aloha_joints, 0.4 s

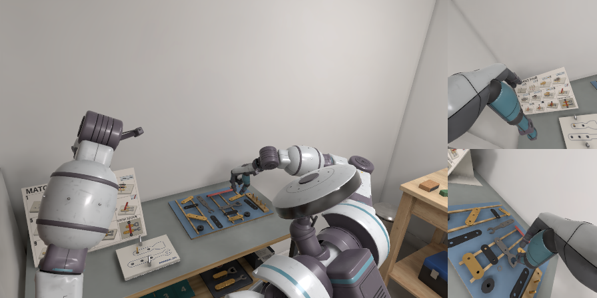R joints 133 72 -82 128 67 -71 52, 678 -271 112, 10 1 -99, 99 14 10, 5, tips 22 40 153, 24 76 155, 9 55 93. L joints 144 68 -54 106 82 -96 38, 659 397 449, 24 -8 -97, -97 -4 -24, 119, tips 22 14 152, 30 -130 154, 6 -130 154. Torso joints 271. Base. Camera -164 690 884, 64 -65 -40, -70 -71 3
[2.513, 1.184, -0.935, 1.847, 1.426, -1.682, 0.666, 1.00, 0.022, 0.014, 0.152, 0.030, -0.130, 0.154, 0.006, -0.130, 0.154, 2.317, 1.262, -1.436, 2.241, 1.172, -1.247, 0.903, 0.04, 0.022, 0.040, 0.153, 0.024, 0.076, 0.155, 0.009, 0.055, 0.093, 0.271, 0.000, 0.000, 0.000]

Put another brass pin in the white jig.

[2.514, 1.184, -0.936, 1.847, 1.426, -1.683, 0.665, 1.00, 0.022, 0.014, 0.152, 0.030, -0.130, 0.154, 0.006, -0.130, 0.154, 2.257, 1.434, -1.401, 2.184, 1.258, -1.133, 0.658, 0.04, 0.021, 0.039, 0.153, 0.024, 0.076, 0.155, 0.009, 0.054, 0.093, 0.271, 0.000, 0.000, 0.000]
